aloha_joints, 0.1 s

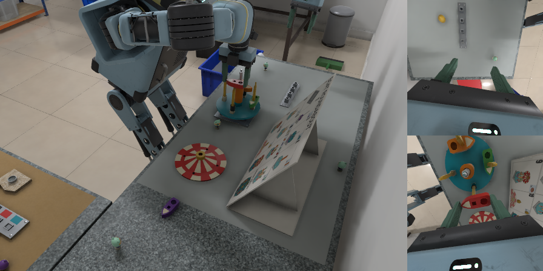R joints 134 23 -107 124 -79 73 6, 351 -62 979, 0 -1 -100, 100 1 0, 65. L joints 128 70 -97 105 -70 89 -66, 449 351 1031, -5 -24 -97, -98 20 0, 77. Torso joints 435. Base. Camera 685 -931 1549, -35 66 -66, 88 47 0
[2.230, 1.218, -1.689, 1.837, -1.224, 1.561, -1.147, 0.70, 2.340, 0.408, -1.869, 2.172, -1.377, 1.272, 0.102, 0.59, 0.435, 0.000, 0.000, 0.000]

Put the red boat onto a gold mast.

[2.230, 1.218, -1.689, 1.837, -1.224, 1.561, -1.147, 0.70, 2.316, 0.394, -1.886, 2.171, -1.411, 1.254, 0.119, 0.50, 0.435, 0.000, 0.000, 0.000]
